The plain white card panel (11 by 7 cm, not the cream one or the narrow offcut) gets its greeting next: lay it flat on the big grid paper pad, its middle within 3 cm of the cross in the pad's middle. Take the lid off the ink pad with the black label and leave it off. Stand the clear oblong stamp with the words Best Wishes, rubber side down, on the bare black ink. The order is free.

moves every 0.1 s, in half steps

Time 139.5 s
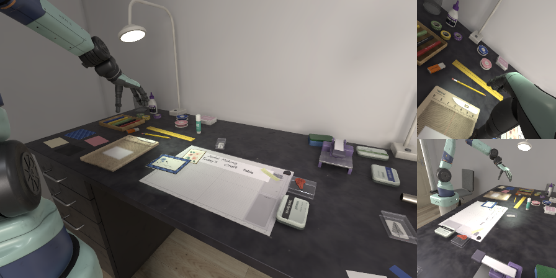C525 R418556453500600500551500586096t515488623i521606624m504606625r487607622l472604602e394460344

hold
Rt507504501i500503499m500501500
Rt537527501i501509496m500509499r500504499
Rt558557487i503525486m500522495r499513495l497504497
Rt550581467i505530479m500538483r497528485l494509493
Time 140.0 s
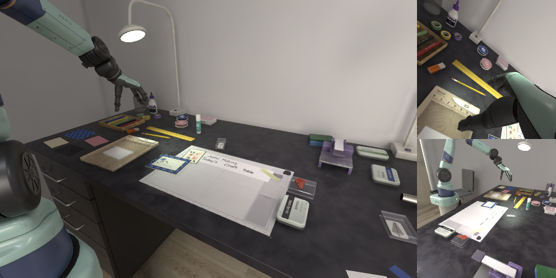C525 R418556453500600500551500586094t540502625i522611622m504612625r487609621l472604602e394460344

Rt509587453i504527478m500535479r496531480l490516486
Rt485560464i503516485r496521484l491516485
Rt480530482i501505495l494508492
Rt489509496i501503497m501500500
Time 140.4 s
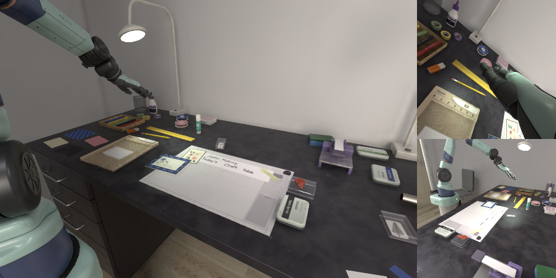C525 R418556453500600500551500586034t566596578i526640601m504651604r483642601l462619590e394460344

Rt495497506i501491508m501474517r501488510l499499501
Rt490489513i503485512m501417516r504440521l503474514
Rt483483515i503478516m501395475r507402493l512433505
Rt476483511i502483511m501424445r506415450l516423471
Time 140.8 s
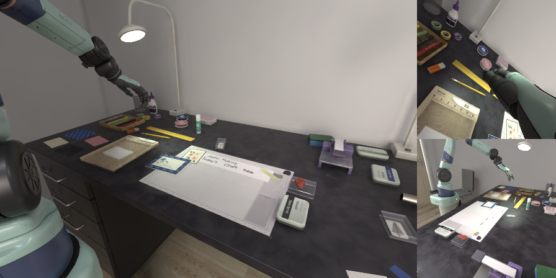C525 R418556453500600500551500586002t553593587i528629610m505592625r485602621l463602602e394460344

Rt482490506m501472448r505458440l511451450
Rt491495502i499490504m500497476l506487462
Rt499497500i499493503m500500492l503501485
Rt501497501m500500497r500501497l501501495
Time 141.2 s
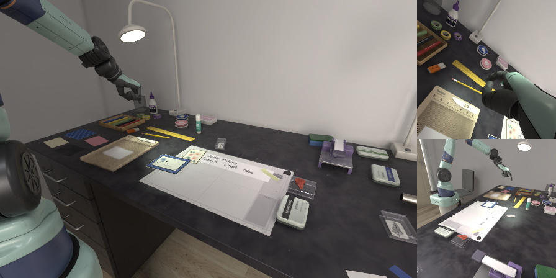C525 R418556453500600500551500586000t533580594i529611621m505540565r490537560l478537557e394460344

R492510489503500499500t500498500
R479524471504500497500t500499500
R464542449509500496500t499500500
R450558431514500491500
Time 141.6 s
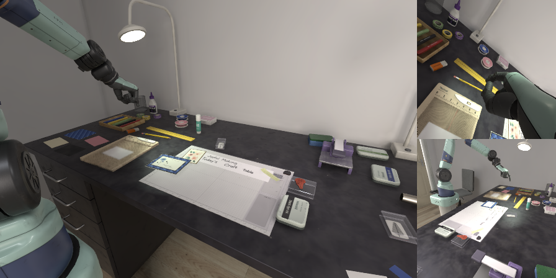C525 R416559450501600502551497586000t533578595i529610621m506540564r490538559l478538554e391459341

R443568420516500491500
R438572415517500489500
R440572416519500490500
R439576418520500488500
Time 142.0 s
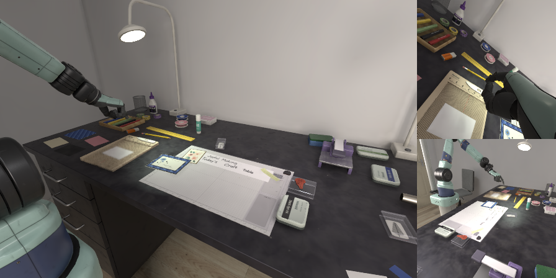C525 R406571436507599512551486585000t532578595i529610621m506540564r490538559l478538554e373464333

R442578422520500488500
R450580433517500489500
R461580445514500491500
R474578464510500494500
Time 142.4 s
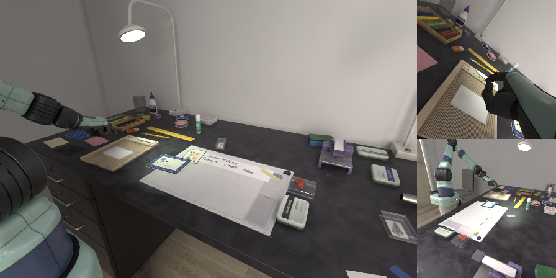C525 R398584425514597522549474583000t532578595i529610621m506540564r490538559l478538554e343484322

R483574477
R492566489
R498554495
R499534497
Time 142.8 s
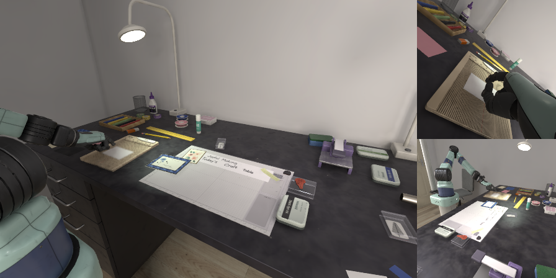C525 R396596422515596525549471582000t532578595i529610621m506540564r490538559l478538554e332499322

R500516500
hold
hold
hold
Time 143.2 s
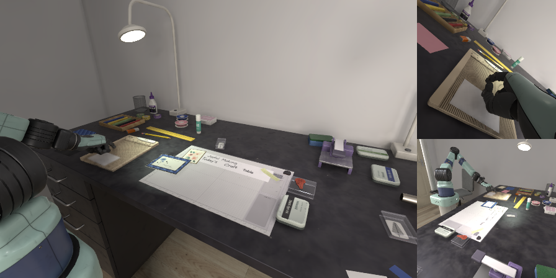C525 R396598422515596525549471582000t532578595i529610621m506540564r490538559l478538554e331500323

R484500483
R469500464
R461500454500502500500
R465500459
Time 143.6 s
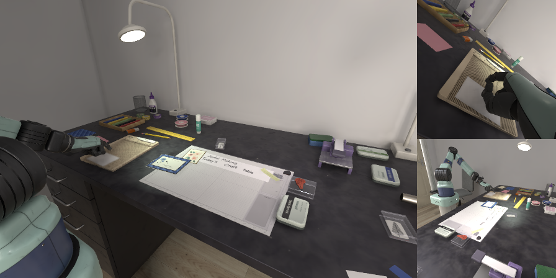C525 R392598418515596525549471582000t532578595i529610621m506540564r490538559l478538554e331500316

R476500474
hold
hold
hold
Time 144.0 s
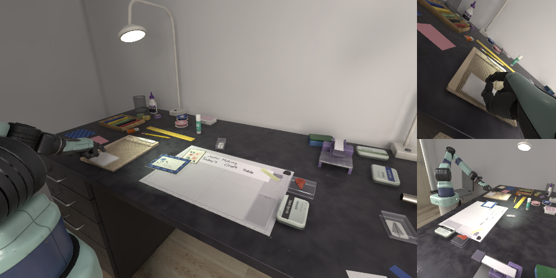C525 R389598414515596524550471582000t532578595i529610621m506540564r490538559l478538554e331500311

hold
R494500490
R486500484
R482500479
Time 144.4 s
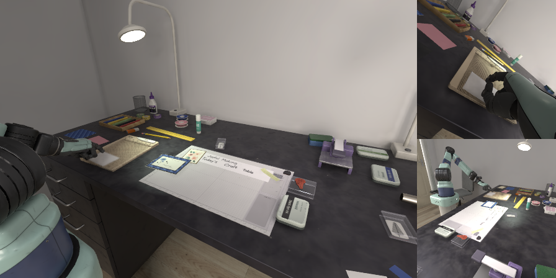C525 R388598413515596524550471582000t532578595i529610621m506540564r490538559l478538554e331500309

R483500480500502500500
R490500485
hold
hold
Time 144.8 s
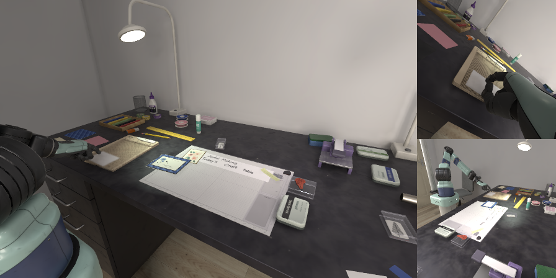C525 R386598410515596524551471581000t532578595i529610621m506540564r490538559l478538554e331500305

hold
R500502500
R500504500
R500508500
R500512500
R500514500
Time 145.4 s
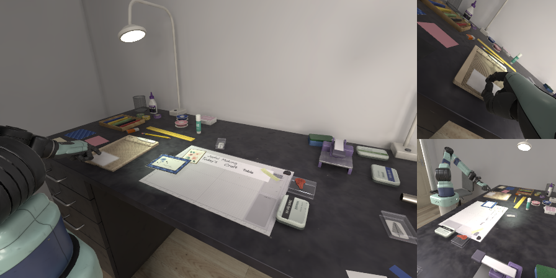C525 R386599410515596524551471581000t532578595i529610621m506540564r490538559l478538554e330501306

R499514502
R499514502
R500514500
R500514500
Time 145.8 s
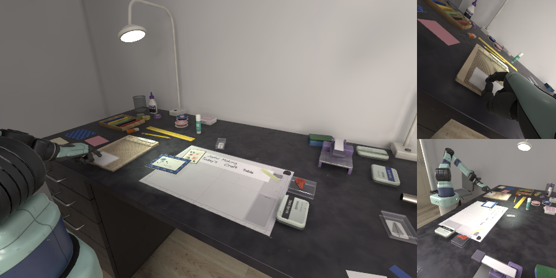C525 R386601411515596524551471581000t532578595i529610621m506540564r490538559l478538554e329503306

R498516499
R500516500
R500516500
R500496500
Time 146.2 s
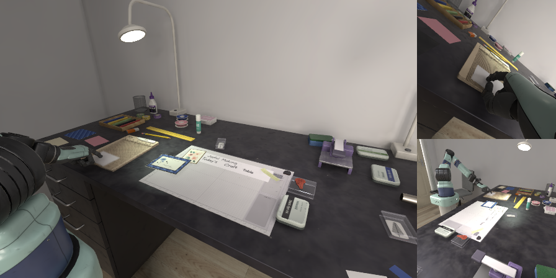C525 R386603410515596525551471581000t532578595i529613620m506540564r490538559l478538554e328506306

R500494500
Ri500496502
Ri500496502
hold
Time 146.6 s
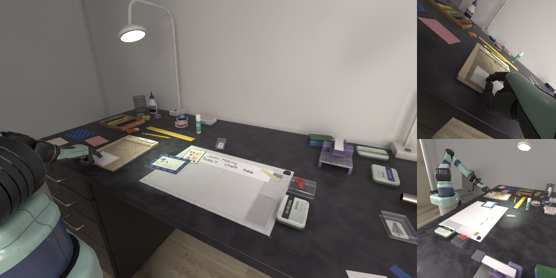C525 R386602410515596525551471581000t532578595i529611621m506540564r490538559l478538554e328505306

Ri500496501
Ri500497501
R501504498i500497501
R510504494i500497501
R524504488
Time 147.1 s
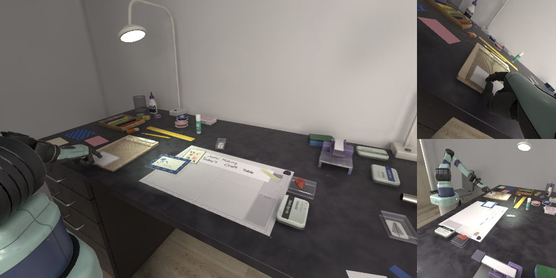C525 R386602410515596525551471581000t532578595i530611621m506540564r490538559l478538554e328505306

R543502478i499496501
R557502469
R567502463i498496502
R571502463i498496502
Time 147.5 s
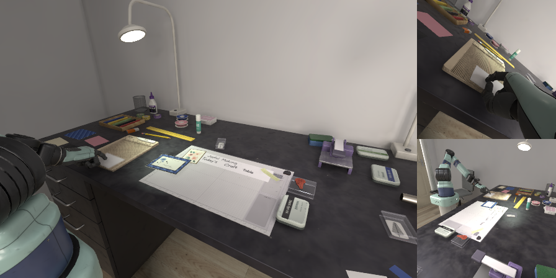C525 R394602406515596525550471581000t532578595i530610621m506540564r490538559l478538554e328506307

R569502464
R562502467
R548502473
R529502484
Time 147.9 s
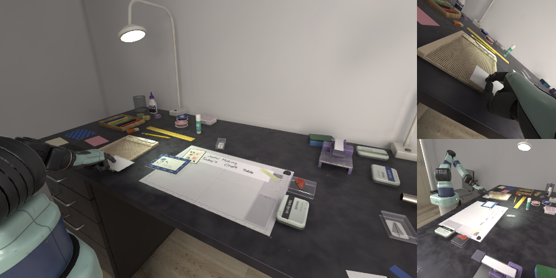C525 R404602401515596525550471581000t532578595i529610621m506540564r490538559l478538554e327508310

hold
Ri498495501
hold
hold
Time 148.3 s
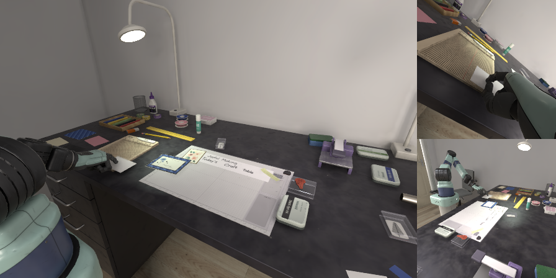C525 R406602400515596525550471581000t532578595i528609621m506540564r490538559l478538554e326508311

R504482502497500501500
R509462505494500503500i499495502
R531450519484500509500i500495502e579370560
R552450530476500515500i501503500e627332603
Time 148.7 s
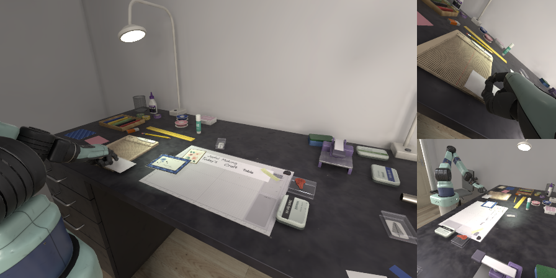C525 R408597401513597520551477583000t532578595i527604623m506540564r490538559l478538554e332498314

R570460539470500518500i501505499e672320624
R573468541472500519500e703332612
R566474537476500515500i501502499e697368581
R554478531483500511500e668406550
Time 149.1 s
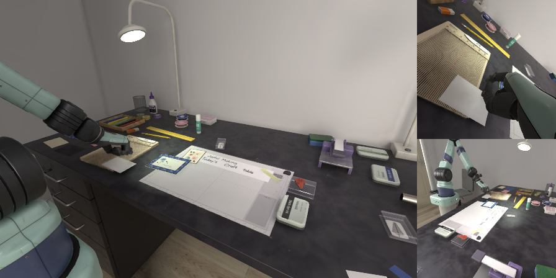C525 R419592407503600504553495585000t532578595i529610622m506540564r490538559l478538554e362470333

R534484520
hold
hold
hold
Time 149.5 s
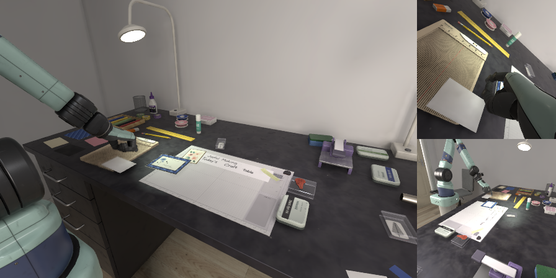C525 R423590408501600501553499585000t532578595i529610621m506540564r490538559l478538554e375463336

hold
Rt500499501i499500500
R500500500t499486514i496499501m500500501
Rt495461528i491498502m500501505r500500502l500500501
Rt488427528i490496502m501502507l500500502
Rt487432516i492496502m501501506r500501504l500501504
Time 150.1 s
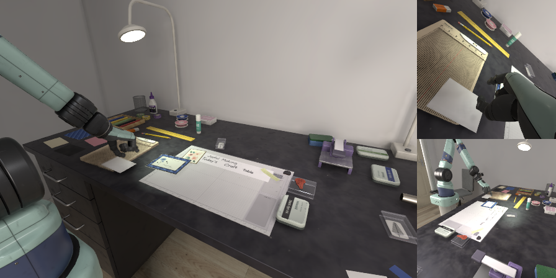C525 R423590408501600501553499585019t528541623i521608623m506541569r490538561l478538555e375463336

Rt488448501i495497501m500502505l501501503
Rt492474495i497499500m500502504r500502504l501501503
Rt496488497r500501503
hold
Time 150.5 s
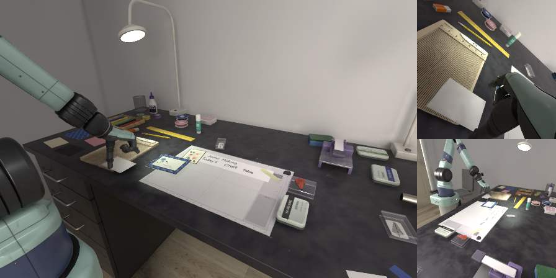C525 R423590408501600501553499585070t515489623i515605624m506543574r490540565l479539559e375463336

Rt500508501i500490502
R498504499
R499508497499498502500t500508501i500491501
R499512497t500501500i500499500
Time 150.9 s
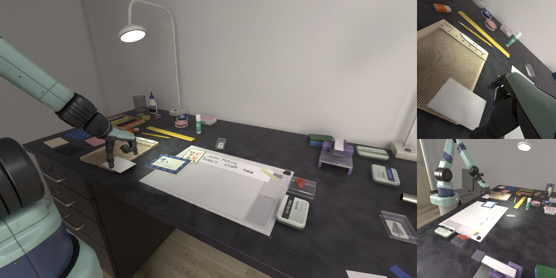C525 R422591408501600501553499585057t515497624i515595626m506544574r490540566l479539560e375464337

R499516497t500505501i500495501m500500498r500501499l500500499
R499520497t500502500i500499500m499500500r500500501l500500501
R499522497t500503500i500497500m500500499r499500500l500500499
R499522497t500504500i500496500m500500497r499500498l500500498
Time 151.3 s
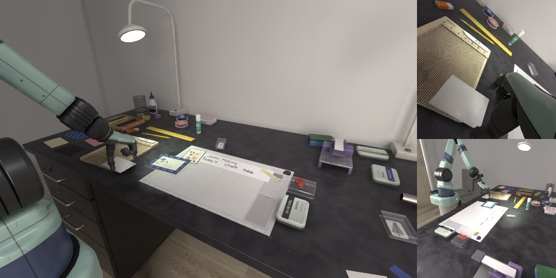C525 R422594408500600501552500585053t515500625i515593626m506544574r490540566l479539560e372466340

R498520499t499500500i500501500m500500501r500500501l501500500
R500518500r500500501l500500501
R500516500m500500502
R500514500
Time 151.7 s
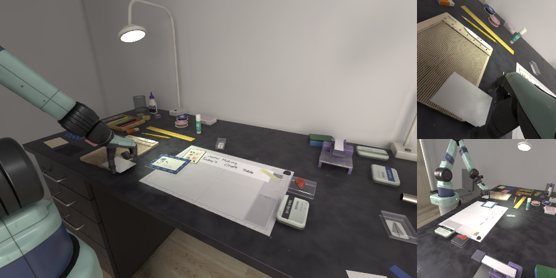C525 R422597408500600501552499585053t515500625i515593626m506544574r490540566l479539560e368469343

R500512500
R500510500
hold
hold
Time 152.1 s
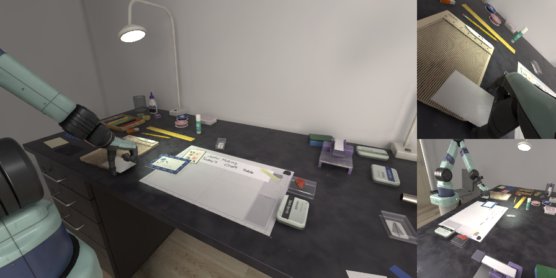C525 R422598408500600500552500585053t514500625i515594626m506544574r490540566l478539560e367471345

Rt501501500i500499500
Rt501506501i500494501m500500497r500501498l501500498
R500504500501500498500r500500497
Rm500500497r500500497l501500497
Ri500496500m500500497r500500497
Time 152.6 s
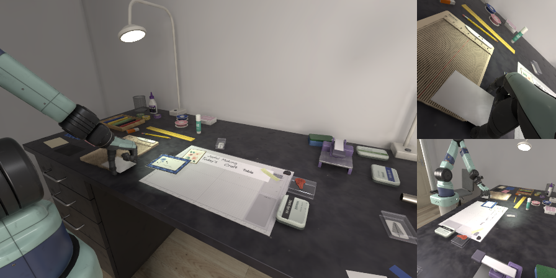C525 R422598408500600501552499585051t515501625i515591626m506544571r490540563l479539557e366471345

R501504498m500500497r500500497l500500498
Ri500498500m500500497r500500497l500500498
R501502498t500504500i500499500m500500497r500501498l500501498
R500500500t500503500
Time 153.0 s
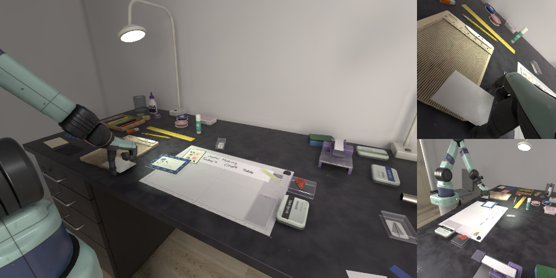C525 R422598408500600501552499585050t515502625i515590626m506544567r490540560l479540555e366471345

Rt500502500i500501500m501500500
Rt500502500i500501500m500500501
Rr500501501l500500501
Rt500501500m500500501
Rm500500501r500500501
Rm500500501
Rm500500501
R500500500m500500501r500500501l501500501
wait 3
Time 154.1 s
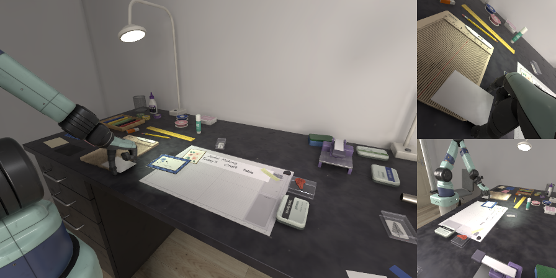C525 R422598408501600501552499585049t515503625i515590626m506544569r490541562l479540556e366471344

hold
hold
R500498500
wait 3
Rt500502499i500499499m500500505r500499504l500499504
hold
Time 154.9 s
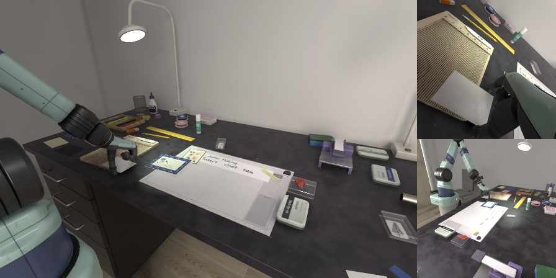C525 R422598408501600501552499585048t515504625i515590626m506544570r490541563l479540557e366471344

Rt500503499i500498499
Rt500501500i500499500
Rt500503501i500497501m500500499r500500499l500500499
Rm500500498r500500498l500500498
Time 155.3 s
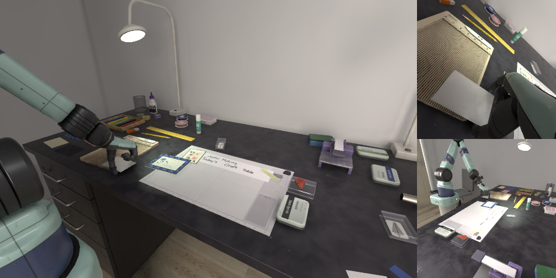C525 R422598408501600501552499585046t515505624i515589625m506544574r490540566l479539560e366471344

Rt500505500i500495500m500500497r500500497l500500497
R500498500
R500496500m500500498r500501498
R500492500
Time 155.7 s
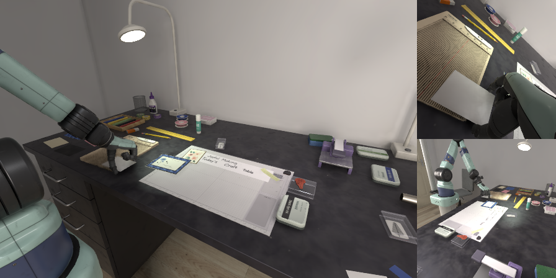C525 R422598408501600501552499585044t515506624i515588625m506544571r490540563l478539557e366471344

R500488500
R500484500
R500480500
R500478500
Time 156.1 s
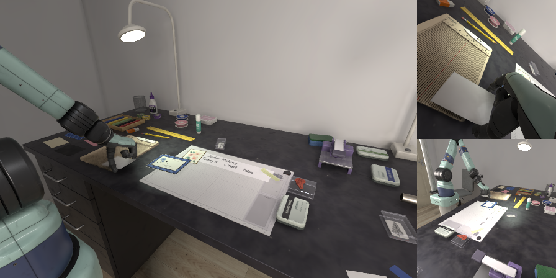C525 R422595408501600501552499585044t515506624i515588625m506544570r490541562l478539557e369468341

R500480500
hold
hold
hold
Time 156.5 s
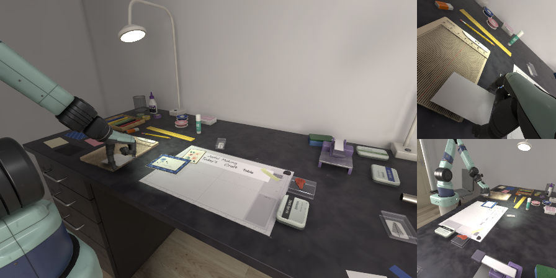C525 R422593408501600501552499585044t515506624i515588625m506544570r490541562l478539557e372466339

hold
R518492496
R541486490
R572480484
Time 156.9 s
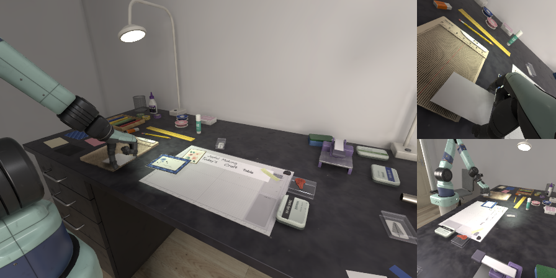C525 R425592407501600501552499585044t515506624i515588625m506544570r490541562l478539557e375464339

R594480477
R612484473498500499500e577478520
R621490471
R627496470497500496500
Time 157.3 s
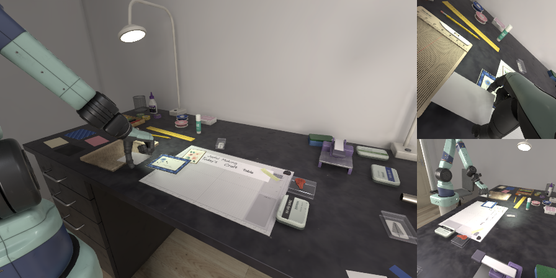C525 R442589403501600500552499586044t515506624i515588625m506544570r490541562l478539557e387460341

R629498471
R629500469497500496500e564508554
R629500469e561514559
R628500468497500496500e559520565
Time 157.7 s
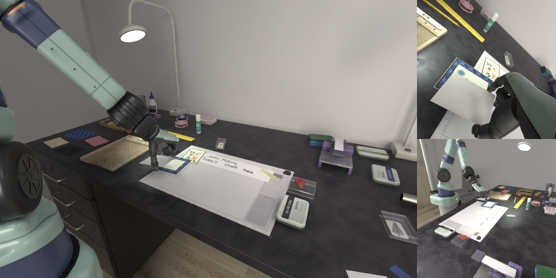C525 R463589398502600499552500586044t515506624i515588625m506544570r490541562l478539557e399461350

R628500468e563524565
R629500469497502496500e565530566
R628500468e570534564
R624502470e574536562
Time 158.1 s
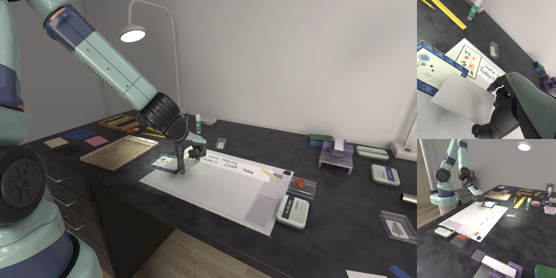C525 R485589393504600498552500585044t515506624i515588625m506544570r490541562l478539557e409466361

R619504472499500497500e577538556
R606514475e576542554
R592522476499500497500e571544549
R573532482
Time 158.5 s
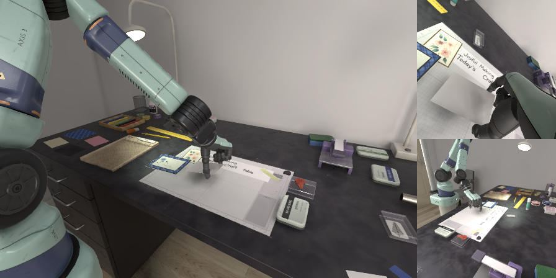C525 R504591388505600497552500585044t515506624i515588625m506544570r490541562l478539557e422473370

R554538488
R536536492500500500500
R523532494
R513520498
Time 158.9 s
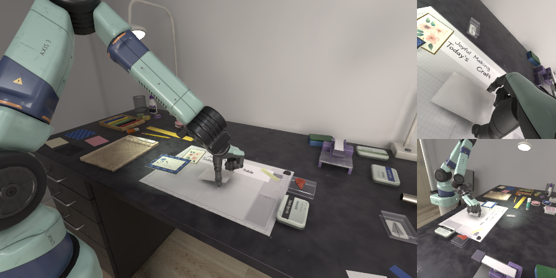C525 R511597387505600497552500585044t515506624i515588625m506544570r490541562l478539557e430479376

hold
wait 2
Rt500503500i500498500
R500498500t500501500i500499500
Rt500499500i500501500
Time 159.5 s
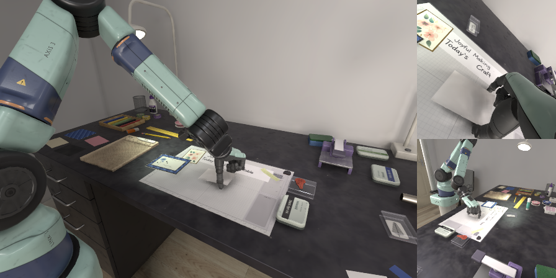C525 R512598387505600497552500585045t515506624i515588625m506544570r490541562l478539557e432480376

Rt500497500i500503500
Rt500495500i500505500
Rt500490500i500510500m500500502r500500502l500500501
Ri500507500m500500503l500500502
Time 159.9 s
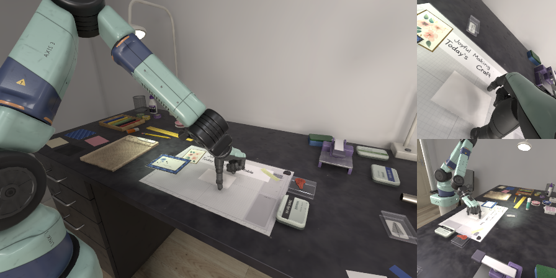C525 R512598387505600497552500585057t515498624i515597625m506544571r490541563l478539557e431480376

Rt500495500m500500503
Rm500500502r500500502
Rl501500501
hold
Rr500499501
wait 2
Re504494493
Re519476469
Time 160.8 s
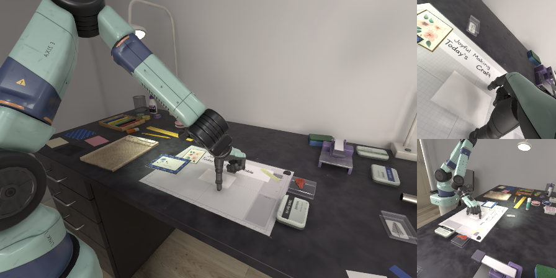C525 R512598387505600497552500585061t515495624i515598625m506544574r491540566l479539559e432479376

Re534460443
Re543454428
R500500500e545456424
Re545462424
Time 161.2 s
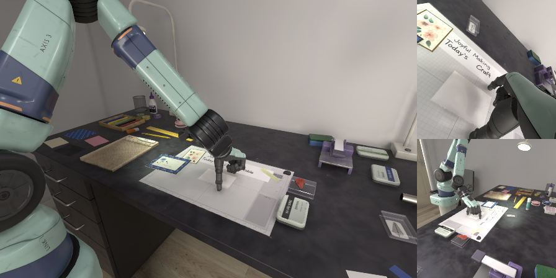C525 R512598387505600497552500585061t515495624i515598625m506544574r491540566l479539559e438473366

Re542466425
R500498500e541472427
Re540476428
Re538482432
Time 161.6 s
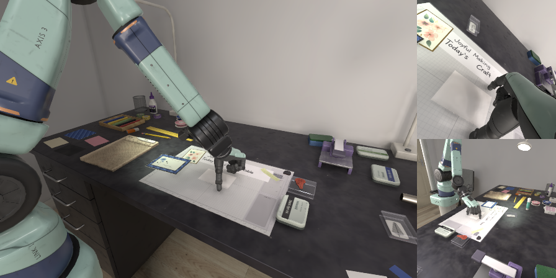C525 R512598386505600497552500585061t515495624i515598625m506544574r491540566l479539559e445468354

Re537486434
Re538488436
Re538492436
Re537494438
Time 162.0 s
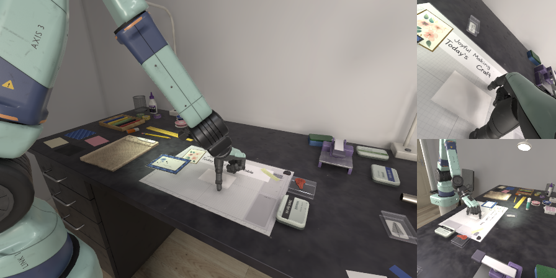C525 R512598387505600497552500585061t515495624i515598625m506544574r491540566l479539559e451465343

Re536498440
Re536500440
Re535502442
Re534504443
